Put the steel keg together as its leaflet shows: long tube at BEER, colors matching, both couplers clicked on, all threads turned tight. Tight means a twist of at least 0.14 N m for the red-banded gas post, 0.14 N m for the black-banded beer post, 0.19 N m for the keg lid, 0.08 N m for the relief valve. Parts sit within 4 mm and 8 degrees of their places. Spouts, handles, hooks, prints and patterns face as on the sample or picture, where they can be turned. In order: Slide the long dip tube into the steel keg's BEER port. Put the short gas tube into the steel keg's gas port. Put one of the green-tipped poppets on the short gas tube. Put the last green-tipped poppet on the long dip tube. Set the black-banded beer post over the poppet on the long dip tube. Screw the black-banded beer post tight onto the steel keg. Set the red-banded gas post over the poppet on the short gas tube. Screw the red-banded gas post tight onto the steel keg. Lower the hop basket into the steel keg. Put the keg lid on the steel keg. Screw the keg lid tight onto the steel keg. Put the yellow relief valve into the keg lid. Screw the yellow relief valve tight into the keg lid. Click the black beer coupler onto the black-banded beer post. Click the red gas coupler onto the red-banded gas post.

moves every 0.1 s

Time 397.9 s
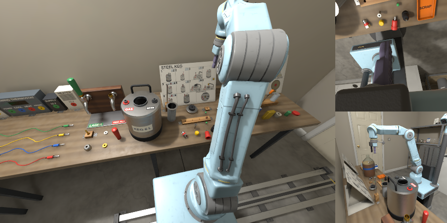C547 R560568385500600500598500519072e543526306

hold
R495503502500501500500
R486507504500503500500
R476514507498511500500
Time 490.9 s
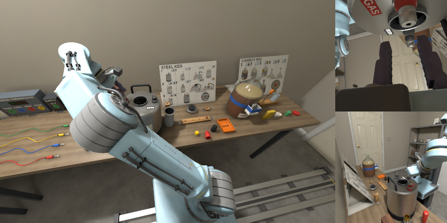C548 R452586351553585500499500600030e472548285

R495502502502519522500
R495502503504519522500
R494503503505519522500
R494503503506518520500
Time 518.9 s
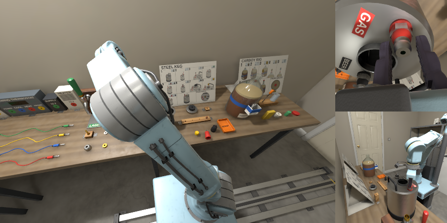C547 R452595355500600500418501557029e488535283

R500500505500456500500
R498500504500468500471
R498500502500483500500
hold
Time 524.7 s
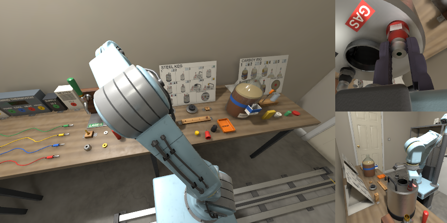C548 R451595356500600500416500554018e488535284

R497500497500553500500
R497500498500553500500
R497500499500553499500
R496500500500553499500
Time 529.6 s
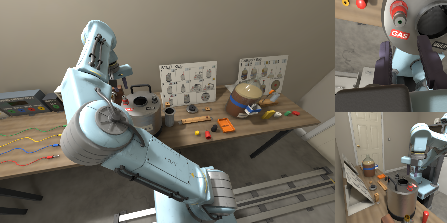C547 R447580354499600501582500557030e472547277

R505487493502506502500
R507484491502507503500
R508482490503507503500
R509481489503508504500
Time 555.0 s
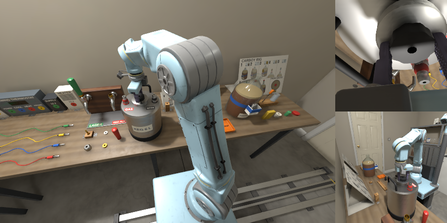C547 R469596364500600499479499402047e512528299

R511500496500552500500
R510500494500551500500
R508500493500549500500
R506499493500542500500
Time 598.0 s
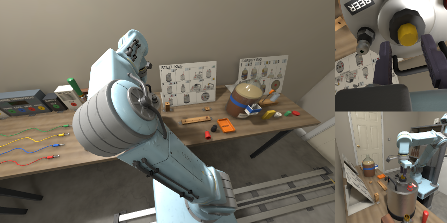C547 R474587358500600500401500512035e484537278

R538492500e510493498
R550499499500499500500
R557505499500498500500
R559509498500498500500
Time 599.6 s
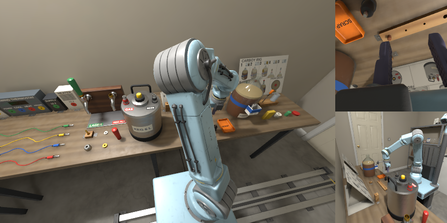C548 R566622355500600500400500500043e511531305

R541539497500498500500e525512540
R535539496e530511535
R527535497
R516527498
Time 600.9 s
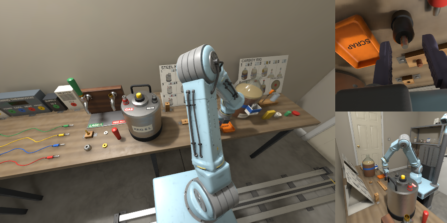C547 R580646354500600501400500498036e525541328

R499517501
R499516500
R500513500
R499509500500500500464
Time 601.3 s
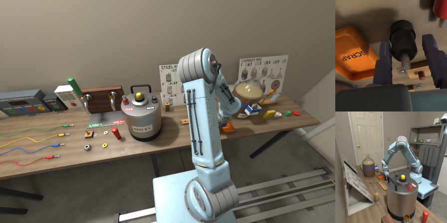C548 R580653354500600500400500498036e526544333

R499504500
hold
hold
hold
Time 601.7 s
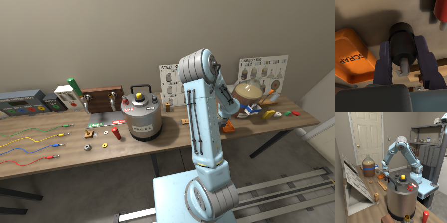C547 R579654354500600500400500498026e526545333

hold
R499492501
R496482503
R486472508500499500500
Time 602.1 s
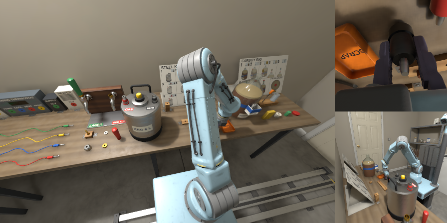C547 R578650355500600501400500498026e525543331

R476465513500497500500
R467460515500495500500
R462458515500494500500
R458458513500494500500
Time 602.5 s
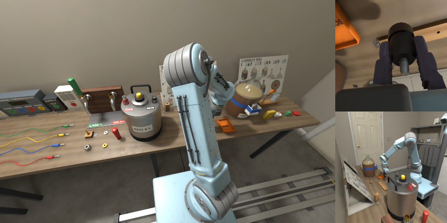C547 R565633361500600501400500491026e514536317

R457460510499494500500
R455460508499494500500
R454461507500494500500
R454462505
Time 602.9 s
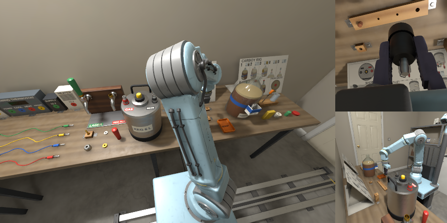C547 R546615364500600501402500482026e507530301

R454463504
R452464502499499500500
R451464501
R450465499500500500500
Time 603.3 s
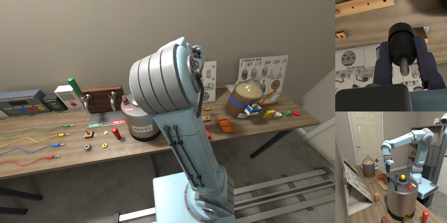C547 R525599365500600500402500481026e502529289

R450468498
R448470496
R448472496
R453478494
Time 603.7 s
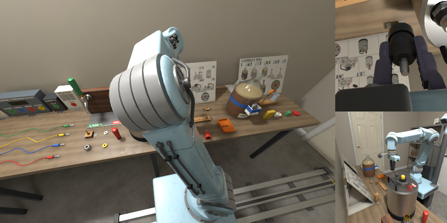C547 R502585363500600500402500481026e497530282

R461486494
R472497496
R483505498
R492505499
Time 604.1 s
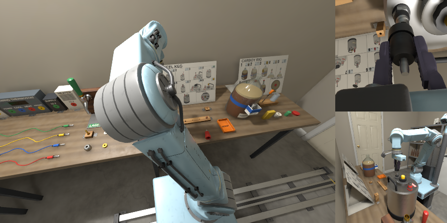C548 R489583361500600500402500481026e492532280

hold
hold
R501505500
R501510500
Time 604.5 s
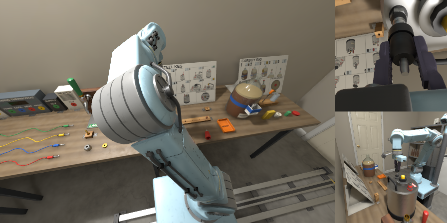C547 R489584361500600500402500481026e492532280

R501512501
R500511501
R500509500
R500509500
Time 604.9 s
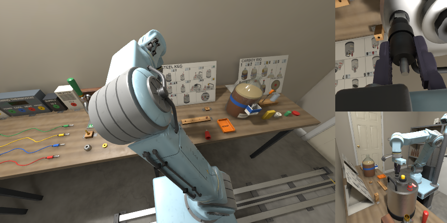C547 R489589361500600500402500481026e490533280

R500508500
R500506500
R500507500e500500500
R500510500e499501500
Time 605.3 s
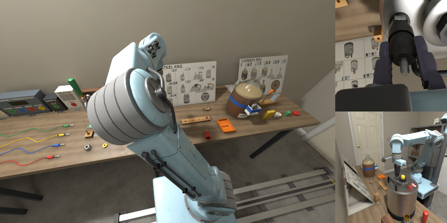C547 R489590362499600500402499481026e490533280

R500512500
R500514500
hold
R500514500
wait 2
R500509500
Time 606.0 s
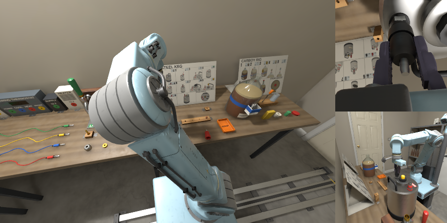C547 R489591362499600500402499481026e490533281

R501504500
R501501500
R501498500
hold
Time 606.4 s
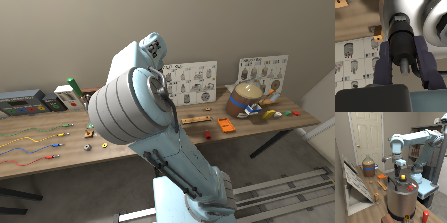C548 R489590361499600500402499481026e490533280

hold
R500500500500500500500
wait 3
R500500500500500500510
R501499500500500500508
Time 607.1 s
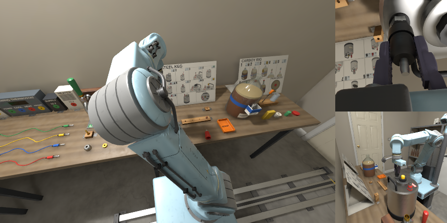C547 R489590361499600500402499481030e490533280

R501498500
R501499500500500499500
R500500500500500499504
hold
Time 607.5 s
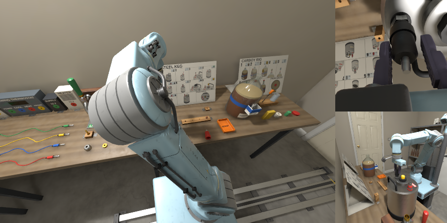C547 R489590361500600500402500481035e490533280

R500500500
R501500500
R503499501
hold
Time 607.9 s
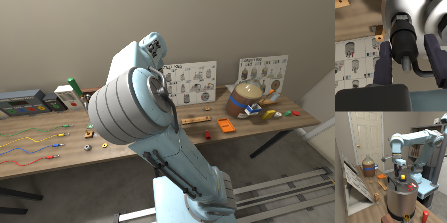C547 R490590361500600500402500481038e490533280

hold
hold
hold
R500492500
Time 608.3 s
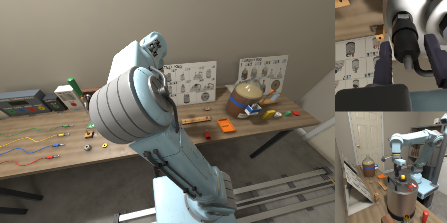C547 R490589361500600500402500481038e490533280

R500483500
R501475500
R503472501
R511476506500497500500
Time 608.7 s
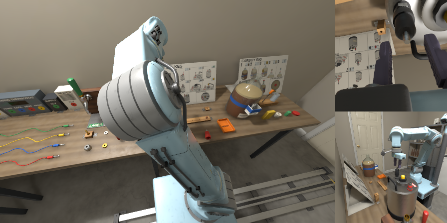C547 R491578362500600500402500480038e494531280

R522484511500493500500
R535498513501483501500
R543511511502472501500
R542519506503465502500
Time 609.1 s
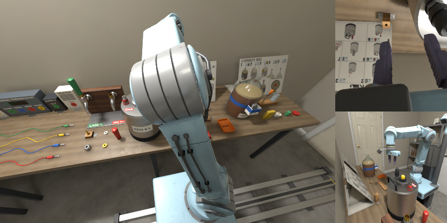C548 R506579367498600502413500451038e504526284

R536523502504461503500
R533526499504459504500
R530527497504459505503
R526526495503462506500
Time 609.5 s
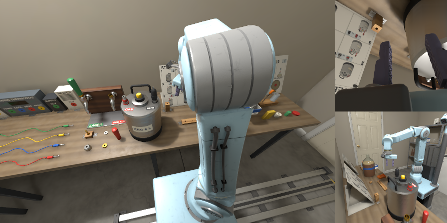C547 R520591366489599505457500410041e521521284

R524525493502465506500
R522526493502466507500
R520525492501467508500
R519524492499468508500
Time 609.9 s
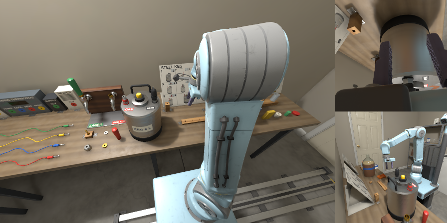C547 R530602363477597498507500400041e527521289

R518524491498469509500
R518524490498469509500
R518525489496468509500
R518526488494467510500
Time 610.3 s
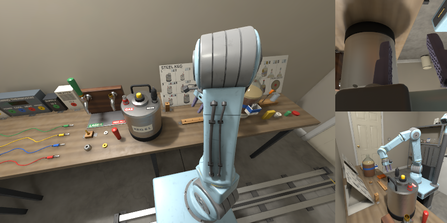C547 R538613359468593480552499415041e528524301

R518526487493467510500
R518525486492468509500
R518525487491468508500
R518525487489469507500e501520534
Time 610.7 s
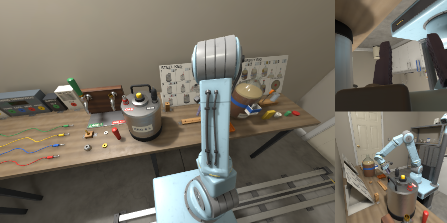C548 R546624353472584454586500449041e531531316

R519526486488470505500
R519528486488471504500
R520531485490476503500
R519533485491481502500
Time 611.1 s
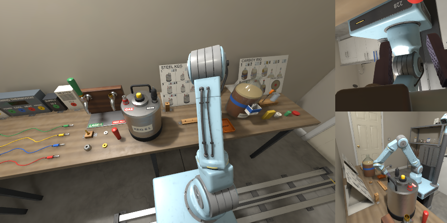C547 R554637346490573433599500486041e531540329

R515528489494488501500
R508520494498495500500
R504511496500498499500
hold
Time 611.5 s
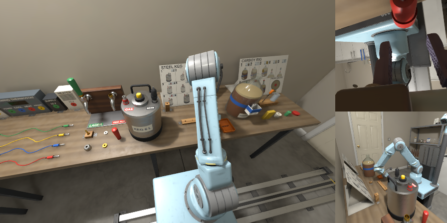C548 R558644344496570429600500494041e531546336

hold
R501506501500501500495
R503513501
R504516502
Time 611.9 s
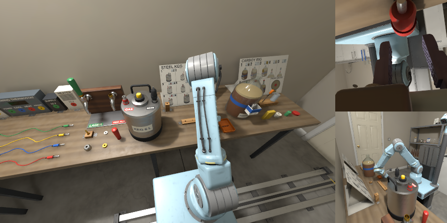C547 R559648344495570429600500493036e531548338

R503516501
R502515501
R501514500
R500511500
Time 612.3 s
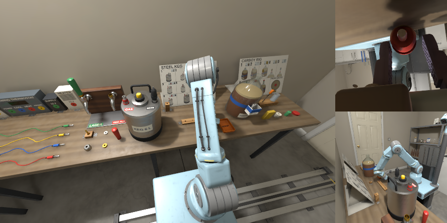C547 R559654344496570429600500494036e532552342

R500508500501501500464
R501504500
R501501500500500500500
hold
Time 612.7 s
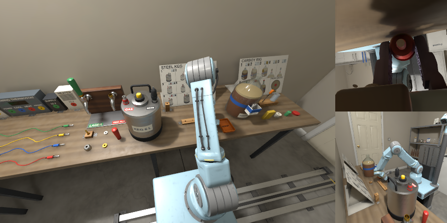C547 R560656344495571429600500493027e532554343

hold
hold
R499492499
R496483498e495488489
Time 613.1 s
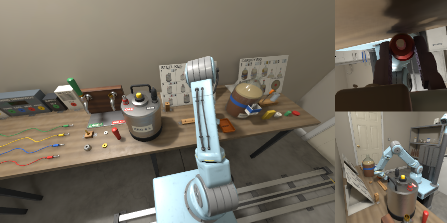C548 R559654344495571430600500493026e532553342

R488475494502499500500e490479479
R478469491504498500500
R470464489508497500500
R466462490512495500500
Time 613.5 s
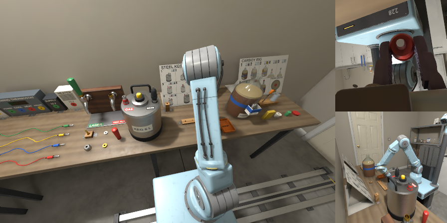C548 R549640340498577437600500497026e527540328

R466464492516493500500
R467466494518493500500
R466468496519493501500
R465469497520492501500
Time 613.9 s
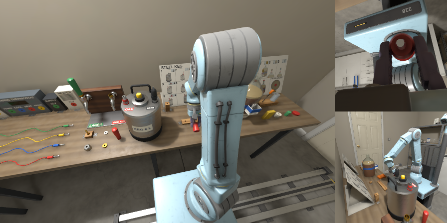C547 R534625338503592461600500508026e528524301

R465469499520492502500
R464469499520492503500
R463469501520492503500
R462470502519492504500
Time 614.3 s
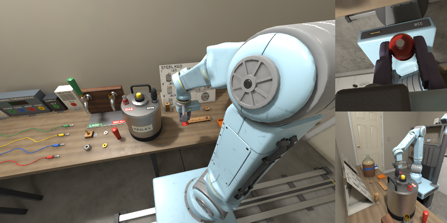C547 R518611338503600491598499520026e537518278

R460470504519491505500
R459470504520491506500
R459471505520492506500
R459471506519492506500
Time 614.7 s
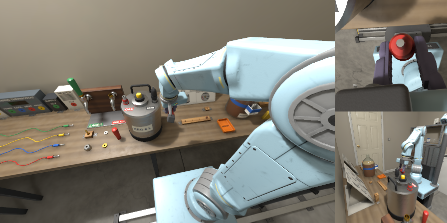C547 R500598339494598520594500533026e545517267

R457472508519492507500
R457474509518492508500
R456475510518491509500
R456476512518491509500
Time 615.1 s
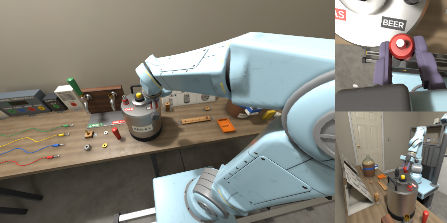C547 R481586343478587544589500545026e546517265

R454476513518492509500
R452479515517492510500
R451483517515493509500
R451487519513494508500
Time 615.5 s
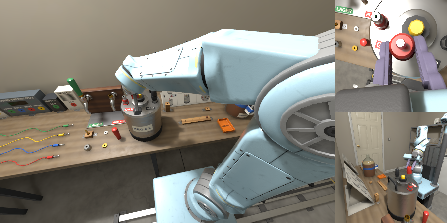C547 R459577350461570560584500554026e540517268

R455495519509496506500
R465504517505498504500
R478510513503499502500
R489512508
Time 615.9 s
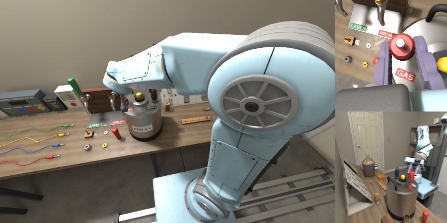C548 R446579356456564563582500557026e530518276

R497508503
R499504501
hold
hold
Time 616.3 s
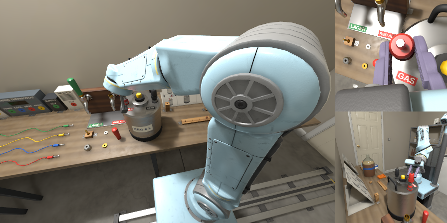C548 R445581356456564563582500557026e528519277

R502505500
R503510500501500500500
R502512500
R500511500
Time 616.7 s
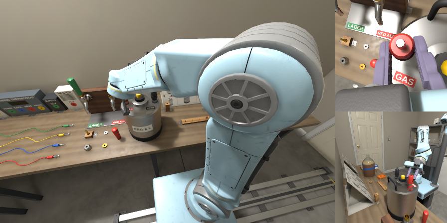C547 R446585356456563564582500557026e527519277

R500509500
R500509500
R500508500
R500507500
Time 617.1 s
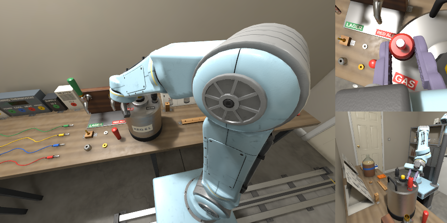C547 R446588356456563564582500557026e526519278

R500508500
R500510500
R500513500
R500515500
